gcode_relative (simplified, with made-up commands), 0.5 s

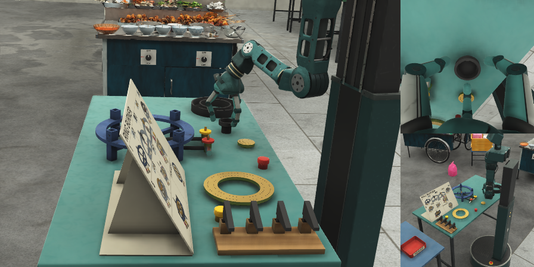R 215 -275 50, 0 0 -100, -93 36 0, 75, tips 0 -46 152, 40 23 152, -39 23 152. Base. Camera 848 1333 614, -30 -89 -34, -95 30 5

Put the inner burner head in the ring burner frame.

G91 G1 X0.0 Y0.0 Z-8.0 A0.0 B0.0 C0.0 S38.0
M100 (thumb) 0.0 14.6 -0.9
M100 (index) -13.4 -8.2 -1.4
M100 (middle) 13.4 -7.9 -1.4
